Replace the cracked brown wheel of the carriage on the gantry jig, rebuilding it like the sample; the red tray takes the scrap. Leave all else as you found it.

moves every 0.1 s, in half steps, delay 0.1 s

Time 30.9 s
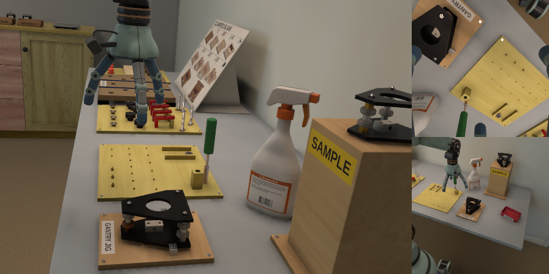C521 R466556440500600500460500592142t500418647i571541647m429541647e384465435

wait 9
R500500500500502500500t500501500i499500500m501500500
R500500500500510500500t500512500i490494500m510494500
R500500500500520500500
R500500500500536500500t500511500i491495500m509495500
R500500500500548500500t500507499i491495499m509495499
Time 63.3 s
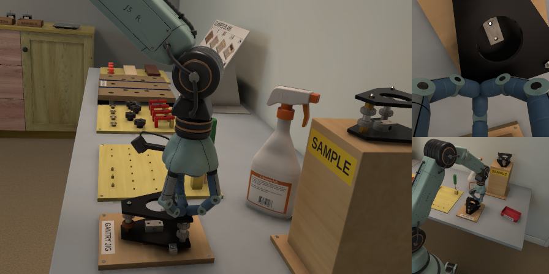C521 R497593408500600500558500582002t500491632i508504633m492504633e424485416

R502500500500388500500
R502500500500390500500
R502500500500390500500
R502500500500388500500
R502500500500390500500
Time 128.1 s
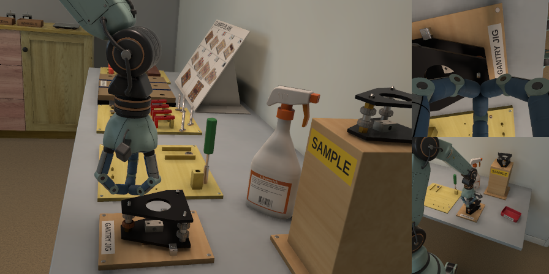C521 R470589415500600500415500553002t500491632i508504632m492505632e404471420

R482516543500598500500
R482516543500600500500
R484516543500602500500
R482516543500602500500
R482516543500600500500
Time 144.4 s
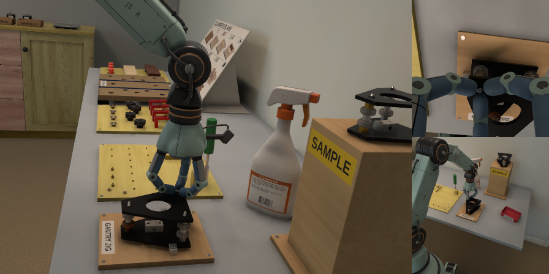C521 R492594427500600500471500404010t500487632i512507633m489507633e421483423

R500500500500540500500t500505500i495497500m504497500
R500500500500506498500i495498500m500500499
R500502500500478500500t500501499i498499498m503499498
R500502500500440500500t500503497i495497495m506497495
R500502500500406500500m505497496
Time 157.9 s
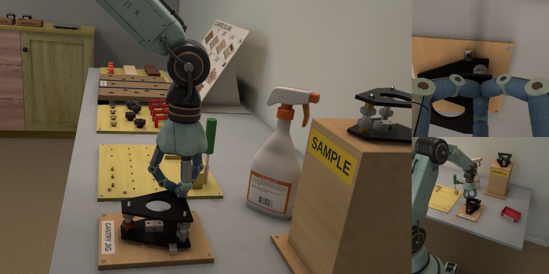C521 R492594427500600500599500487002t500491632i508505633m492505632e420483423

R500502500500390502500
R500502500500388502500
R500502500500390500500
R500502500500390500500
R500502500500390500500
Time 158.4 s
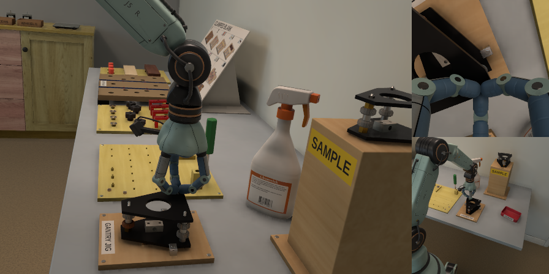C521 R492594427500600500561500579002t500491632i508505633m492505632e421483423

R500502502500388500500
R500502500500390500500
R500502500500390500500
R500502500500388500500
R500502500500390500500
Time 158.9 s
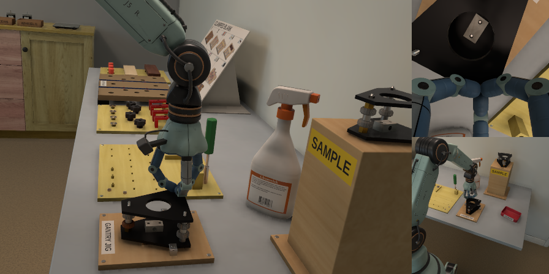C521 R492594427500600500462500592002t500491632i508505633m492505632e421483423

R500502500500392500500
R500502500500394500500t500506496i491495494m507494494
R500502500500422500500t500502499i497498498m503498498
R500502500500460500500t500499500i501501500m499501500
R500502500500482500500t500497500i503502500m497502500
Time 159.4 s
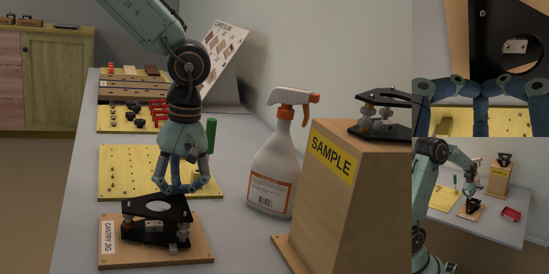C521 R492594427500600500403500524002t500491632i508505633m492505632e420483423

Rt500496500
hold
hold
R500500500500512500500t500499500m499500500
R500500500500528500500
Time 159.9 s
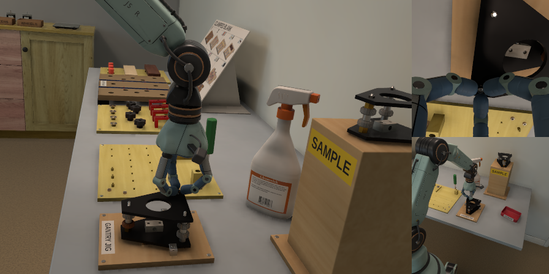C521 R492594427500600500401500516009t500487632i511506633m490507632e421483423

R500500500500562500500
R500500500500594500500
R500498500500606500500
R500498500500610500500
R500500500500610500500
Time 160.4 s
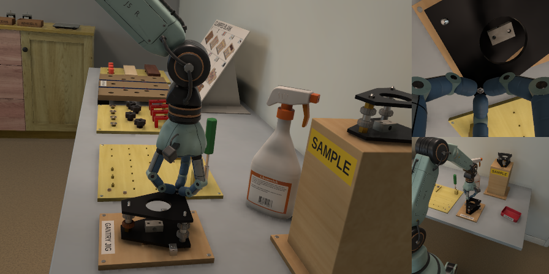C521 R492594427500600500432500573010t500487632i511506633m489507632e420483423

R500500500500610500500
R500500500500608500500
R500500500500610500500
R500500500500610500500
R500500500500610500500
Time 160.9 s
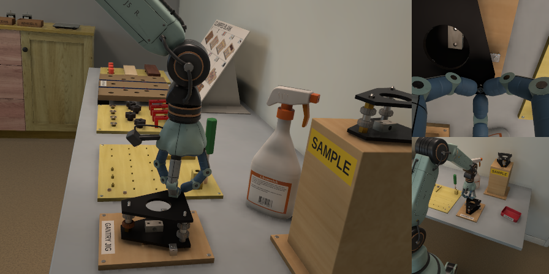C521 R492594427500600500529500596010t500487632i511506633m489507632e420483423

R500500500500612500500
R500500500500612500500
R500500500500608500500
R500500500500610500500
R500500500502610500500
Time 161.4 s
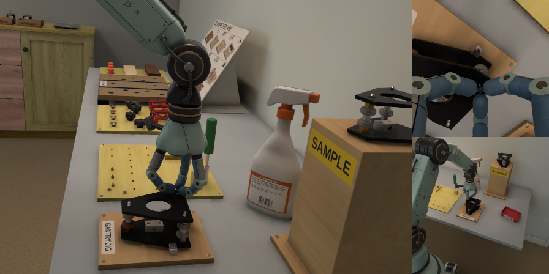C521 R492594427500600500597500522010t500487632i511506633m489507632e420483423

R500500500502612500500
R500500500500610500500
R500500500500612500500
R500500500500610500500
R500500500500610500500
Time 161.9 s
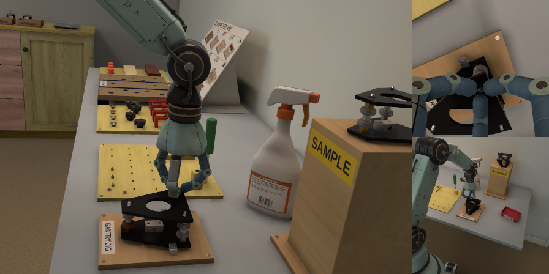C521 R492594427500600500568500427010t500487632i511506633m489507632e420483423

R500500500500610500500
R500500500500610500500
R500500500500610500500
R500500500500604500500t500505500i496497500m504497500
R500500500500574500500
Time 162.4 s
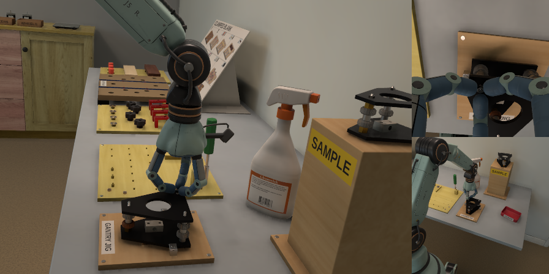C521 R492594427500600500470500405010t500487632i511506633m489507632e420483423

R500500500500540500500t500505500i495497500
R500500500500506500500t500505500i497499500m504498500
R500500500500478500500t500502498i496498496m504498497
R500502500500440500500t500503497i495497495m505497496
R500502500500406500500m505497495
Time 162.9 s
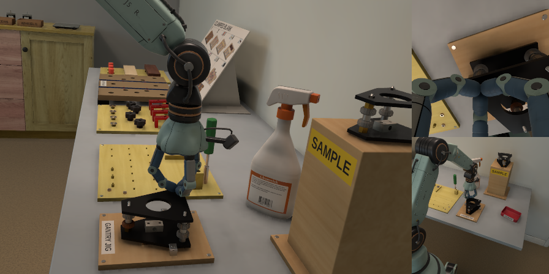C521 R492593427500600500444501417002t500492633i508505634m492505634e420483423

R500500500500390500500
R500500500500390500500t500504497i494497495m506497495
R500500500500390500500
R500500500500390500500t500505496i492496494m507496494
R500500500500388500500
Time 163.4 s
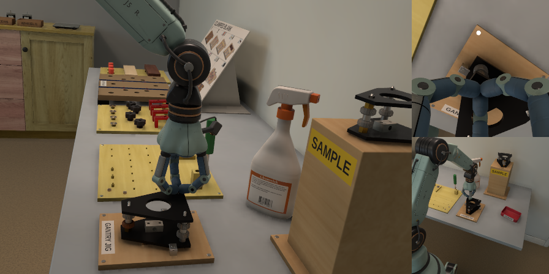C521 R492593427500600500537500407002t500491632i508504633m492505633e420483423

R500500500500390500500t500506495i491495493m508495493
R500500500500390500500
R500500500500390500500t500507495i490495492m510494492
R500500500500390500500
R500500500500390500500
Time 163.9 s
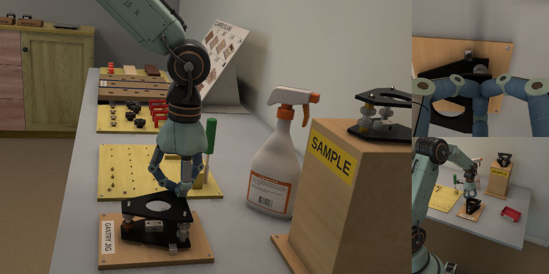C521 R492593427500600500599500487002t500491632i508504633m492505632e420483423

R500500500500388500500
R500500500500390500500
R500500500500390500500
R500500500500390500500
R500500500500390500500
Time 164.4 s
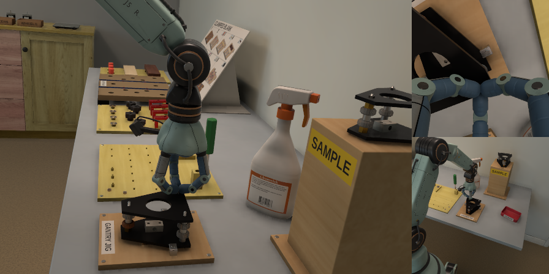C521 R492593427500600500561500579002t500491632i508504633m492505632e420483423

R500500500500390500500
R500500500500388500500
R500500500500388500500
R500500500500392500500
R500500500500390500500
